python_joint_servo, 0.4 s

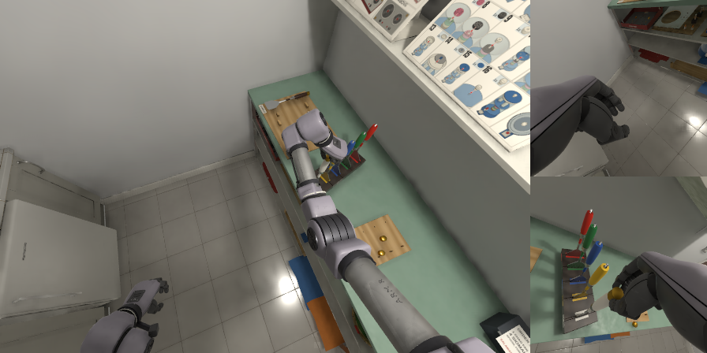R joints 43 -9 51 -42 -102 101, 601 -292 325, 1 1 -100, -18 -98 -1, 16, tips 15 31 124, 22 64 125, 5 61 124, -12 42 56, -28 40 51. L joints -50 28 132 10 -55 20, 195 337 214, -21 0 -98, -98 4 21, 26, tips 15 -26 124, 22 -68 126, 5 -68 126, -11 -40 66, -27 -38 59. Torso joints 761. Base. Camera 222 -7 993, 44 -5 -90, -11 -99 0
right.servo_j([0.742, -0.152, 0.893, -0.739, -1.785, 1.756])
right.gripper.move(0.016)
right.move_thumb(0.015, 0.031, 0.124)
right.move_index(0.022, 0.064, 0.125)
right.move_middle(0.005, 0.061, 0.124)
right.move_ring(-0.012, 0.042, 0.056)
right.move_little(-0.028, 0.040, 0.051)
left.servo_j([-0.870, 0.490, 2.303, 0.180, -0.965, 0.345])
left.gripper.move(0.026)
left.move_thumb(0.015, -0.026, 0.124)
left.move_index(0.022, -0.068, 0.126)
left.move_middle(0.005, -0.068, 0.126)
left.move_ring(-0.011, -0.040, 0.066)
left.move_little(-0.027, -0.038, 0.059)
torso.move(0.761)
base.move(0.000, 0.000, 0.000)

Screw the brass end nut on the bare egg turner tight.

right.servo_j([0.959, -0.125, 0.506, -0.568, -1.893, 2.237])
right.gripper.move(0.002)
right.move_thumb(0.017, 0.043, 0.120)
right.move_index(0.021, 0.056, 0.123)
right.move_middle(0.005, 0.057, 0.122)
right.move_little(-0.027, 0.039, 0.052)
left.servo_j([-0.871, 0.493, 2.304, 0.181, -0.965, 0.348])
left.gripper.move(0.027)
left.move_index(0.023, -0.068, 0.126)
left.move_ring(-0.012, -0.040, 0.065)
